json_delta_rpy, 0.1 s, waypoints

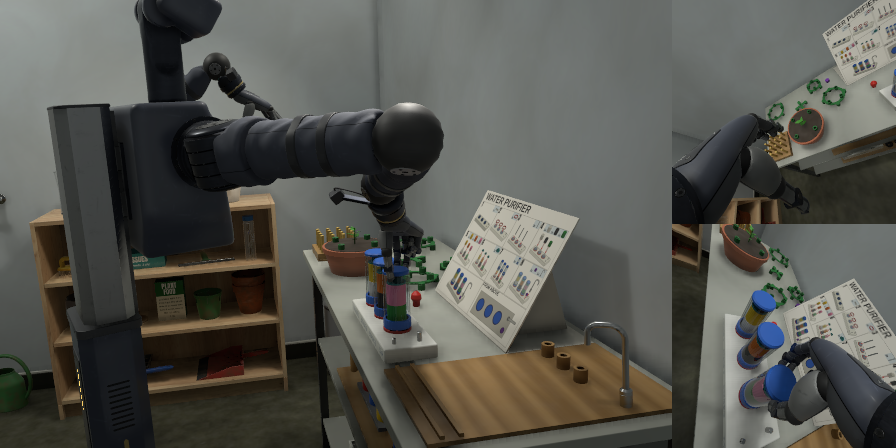R 434 -189 160, 0 0 -100, 84 54 0, 49, tips 14 15 124, 24 78 125, 6 79 125, -10 42 56, -22 42 51. L 403 378 427, 0 0 -100, -98 18 0, 96, tips 15 12 123, 21 -106 124, 4 -106 125, -13 -107 122, -28 -104 102. Base. Camera -261 -1140 502, 50 85 -20, 86 -51 -5

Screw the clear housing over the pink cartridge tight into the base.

{"right": {"position": {"x": 0.7, "y": 0.4, "z": -0.1}, "rotation": {"roll": -0.6, "pitch": -0.1, "yaw": -44.1}, "grip": 0.36, "thumb": {"thumb_x": 2.3, "thumb_y": 18.0, "thumb_z": -2.9}, "index": {"index_x": -0.4, "index_y": -9.4, "index_z": -1.1}, "middle": {"middle_x": -0.3, "middle_y": -9.5, "middle_z": -1.9}, "ring": {"ring_x": 0.4, "ring_y": -1.2, "ring_z": 1.4}, "little": {"little_x": 1.1, "little_y": -1.8, "little_z": 1.2}}, "left": {"position": {"x": 0.2, "y": 0.4, "z": -0.2}, "rotation": {"roll": -0.2, "pitch": 0.0, "yaw": 0.2}}}
